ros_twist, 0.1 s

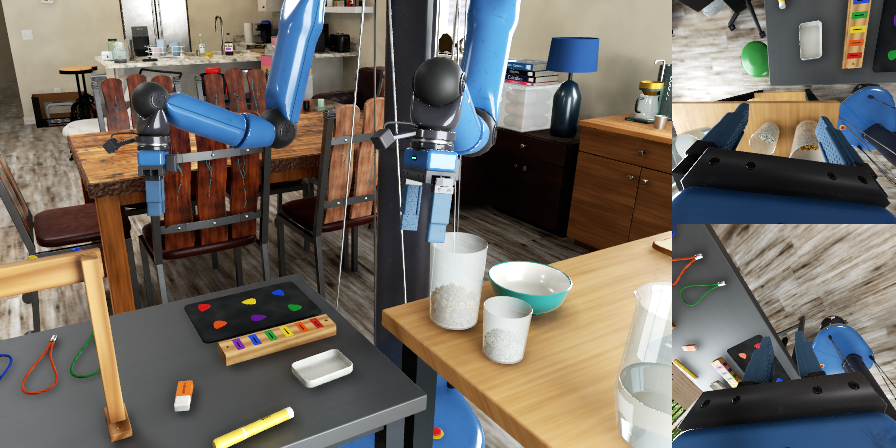R 462 -425 172, 19 5 -98, -88 -43 -19, 32. L 602 156 244, 23 -4 -97, -83 -53 -18, 94. Camera 1447 283 572, -89 -28 -35, -30 95 -1

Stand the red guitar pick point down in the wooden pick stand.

right_twist: {linear: {x: 0.010, y: 0.033, z: -0.037}, angular: {x: 0.56, y: -0.18, z: -1.23}}
right_gripper: {position: 0.032}
left_twist: {linear: {x: -0.022, y: 0.100, z: 0.024}, angular: {x: 0.04, y: -0.22, z: 0.17}}
left_gripper: {position: 0.094}
